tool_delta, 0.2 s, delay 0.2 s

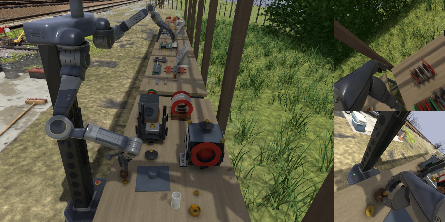R -184 791 816, 0 100 0, -48 0 88, 20, tips 15 28 124, 24 64 126, 6 63 126, -10 40 66, -22 39 59. L 3 306 1618, 0 100 0, -100 0 2, 96, tips 15 12 123, 21 -106 124, 4 -106 125, -13 -107 122, -28 -104 102. Base. Camera 841, 2 48 87, 100 -5 0

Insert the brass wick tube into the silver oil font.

R500500502500500500486t500506500i500491500m500491500r500500500l500500500 L500500500500500500500 B500500500
